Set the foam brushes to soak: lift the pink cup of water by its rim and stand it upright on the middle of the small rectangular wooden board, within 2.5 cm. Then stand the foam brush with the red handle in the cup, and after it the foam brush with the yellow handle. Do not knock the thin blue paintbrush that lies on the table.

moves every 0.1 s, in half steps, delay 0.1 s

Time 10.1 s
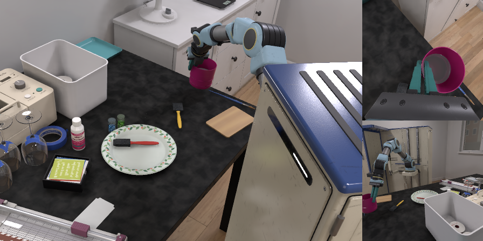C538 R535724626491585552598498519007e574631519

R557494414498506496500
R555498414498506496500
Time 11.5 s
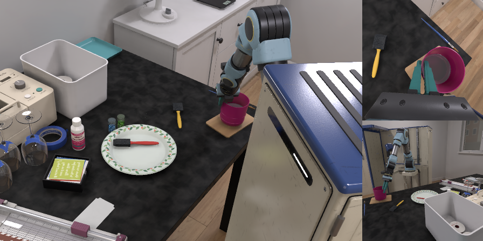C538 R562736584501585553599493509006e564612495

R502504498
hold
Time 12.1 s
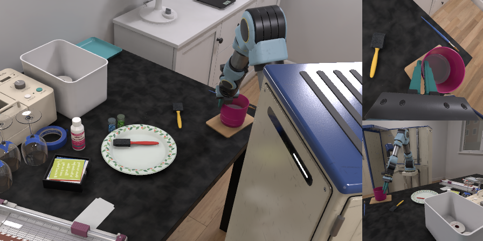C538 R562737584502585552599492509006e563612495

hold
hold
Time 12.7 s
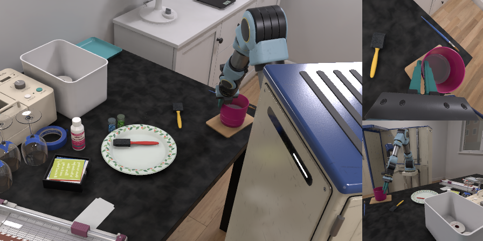C538 R562737584502585552599493509015e564612495

hold
hold
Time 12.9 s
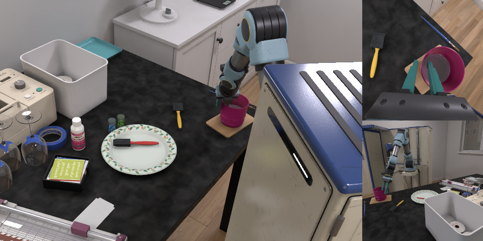C538 R562737584502585552599493509031e564612495

hold
hold
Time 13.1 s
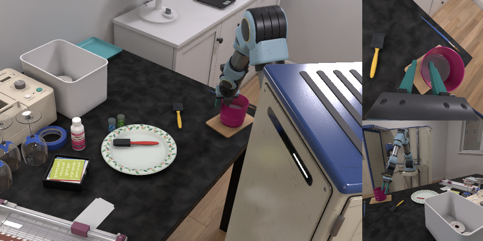C538 R562737584502585552599493509031e564612495

R500494496
R501484494
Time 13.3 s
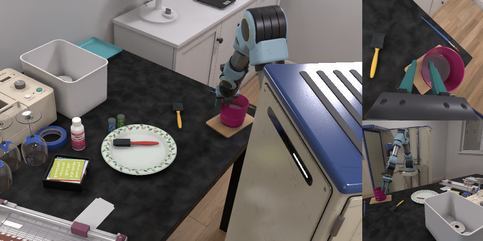C538 R562736584502585552599493509031e564612495

R501466492500500502500
R499446488
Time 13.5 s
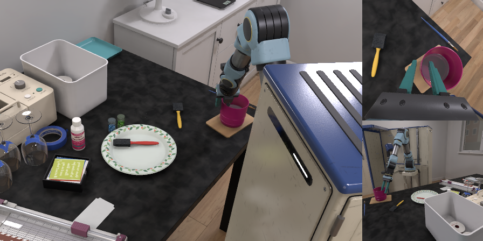C538 R562733583501585552599493509031e567610493

R492434481499504508500
R481432476500510516500
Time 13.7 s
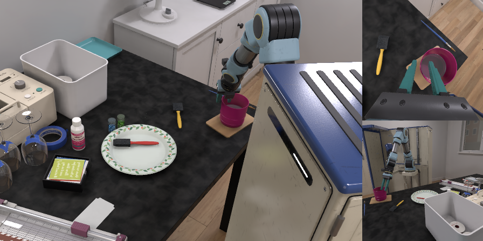C538 R561726581500585552600496507031e574606488

R467442472497518528500
R452462468493524537500
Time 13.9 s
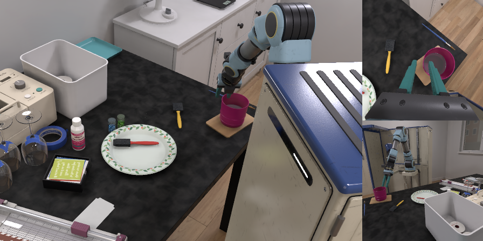C538 R558719578495585552600505501031e579603483

R444482465489528541500
R436496464485530542500
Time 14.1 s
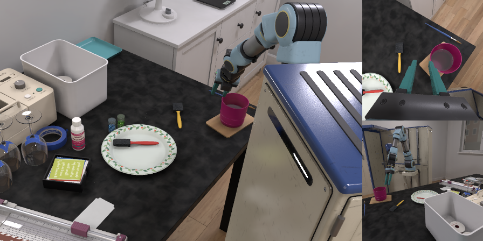C538 R552717575487586550597521490031e583602481

R434504464481530544500
R432508464479532544500
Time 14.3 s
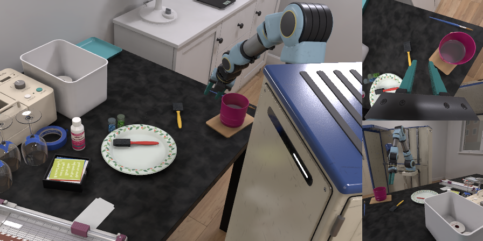C538 R544718571478586546591535477031e586602481

R434508464473532539500
R434508464469530537500
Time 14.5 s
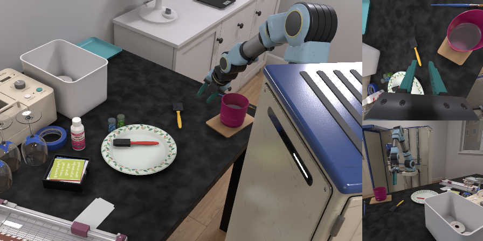C538 R537719567470586541581545463031e589603483

R434508464468532534500
R434508462464532530500
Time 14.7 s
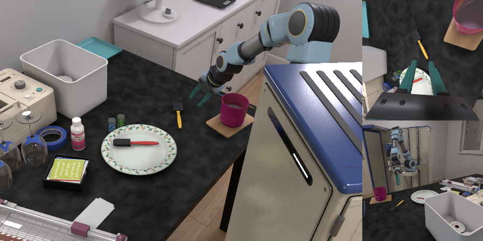C538 R530720563463586534569550448031e591604486

R434508462461532525500
R436508462459532521500
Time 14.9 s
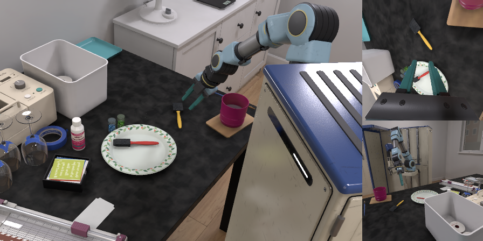C538 R522721559458587526557548433031e590606489

R436510460457532519500
R438512460456532515500
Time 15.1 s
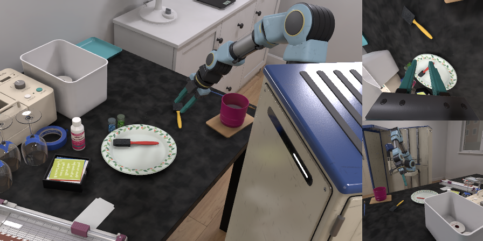C538 R515722555454587518544539419031e589607492

R440516463457532509500
R440522461457532505500
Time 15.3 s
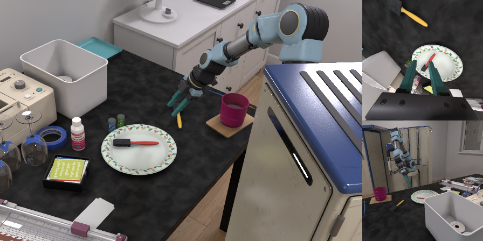C538 R508724551452588509532527409031e585609495

R442532463461528503500
R446540465466524500500
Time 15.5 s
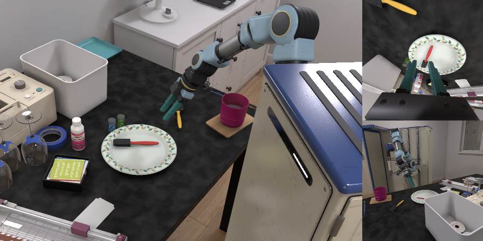C538 R502727547452588501521513403031e581612499

R453546470476516497500
R462546477488510499500
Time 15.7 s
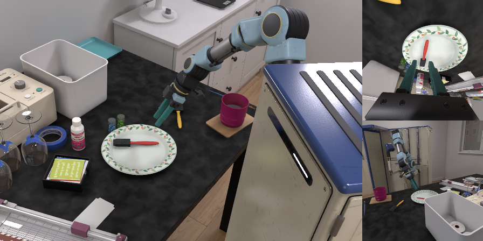C538 R496732543452588495515502401031e576615503

R476538485494504499500
R485526490498502500500
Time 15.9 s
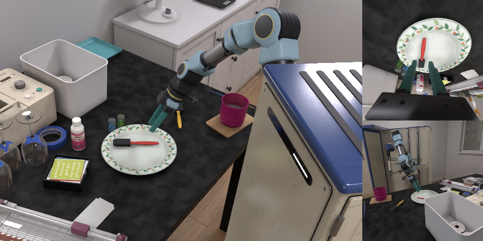C538 R493737542452588494513500401031e573618506

R493512495
hold
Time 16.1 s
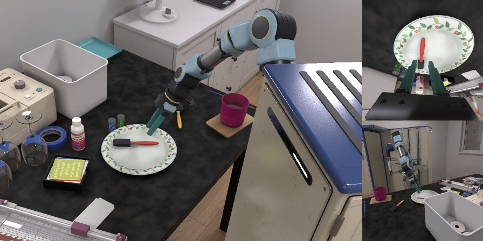C538 R492739541452588494512500401031e572619507

hold
hold
R500508502
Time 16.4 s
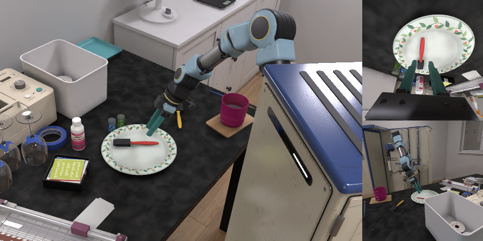C538 R492739541452588494512500401031e572619507

R500520502
R500534504
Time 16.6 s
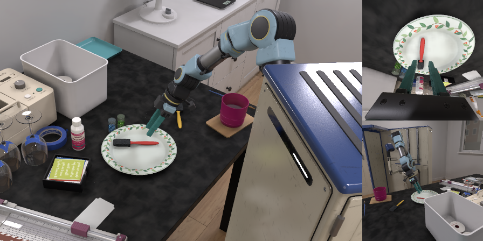C538 R492740541452588494512500401031e572620508

R498546504e486528529
R494548503
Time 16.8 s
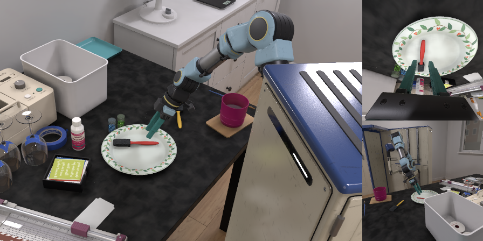C538 R492745542452588494512500401031e571623512

R494542501
R496528502
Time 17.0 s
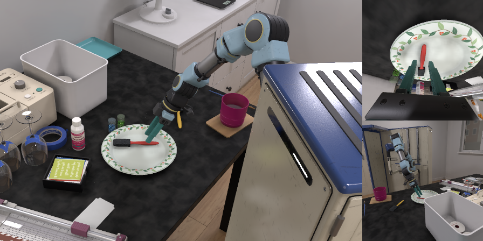C538 R491750542452588494512500401031e569626515

R496514500
R498504500
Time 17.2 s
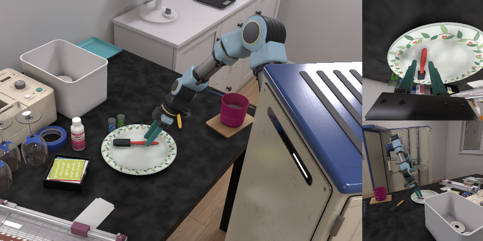C538 R491753542452588494512500401031e569628516

hold
hold
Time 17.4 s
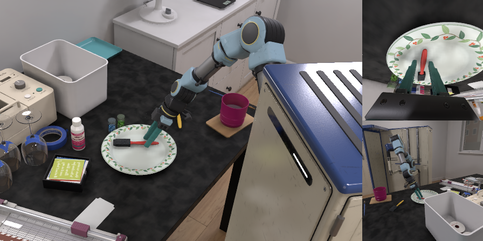C538 R490753542452588494512500401031e569628516

R500498498500500500468
hold
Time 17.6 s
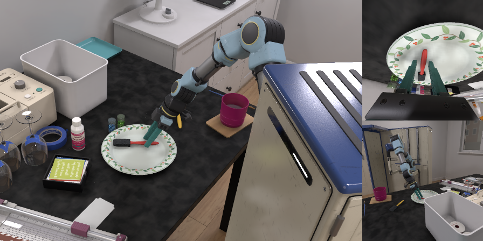C538 R490753542452588494512500401026e569628516

hold
hold
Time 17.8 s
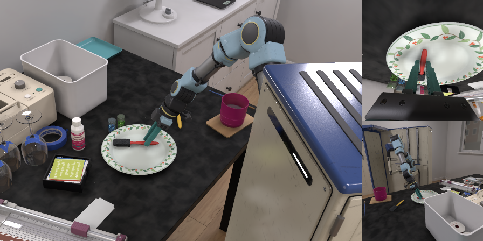C538 R490753542452588494512500401013e569628516

hold
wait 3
R504490500
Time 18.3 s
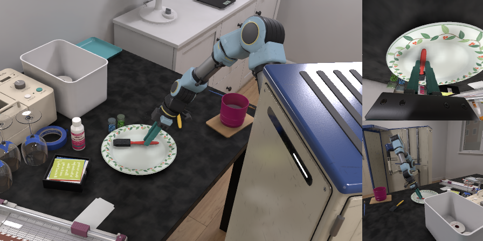C538 R490753542452588494512500401013e569628516

R506478503
R507460505504500500500
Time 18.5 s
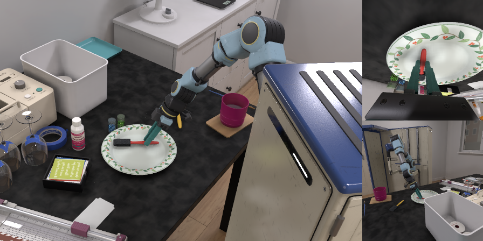C538 R491752542452588494512500401013e570627515

R511444507508498501500
R517426512514498500500
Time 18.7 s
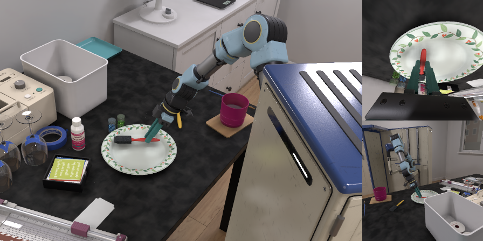C538 R492747543452588496512502401013e571622511

R524416517520500500500
R532416522527500497500
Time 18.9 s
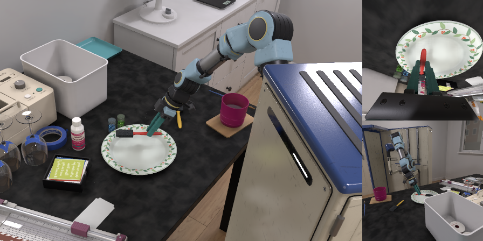C538 R494739544452588501513508401013e574616504

R537418525531498494500
R545424530534496488500
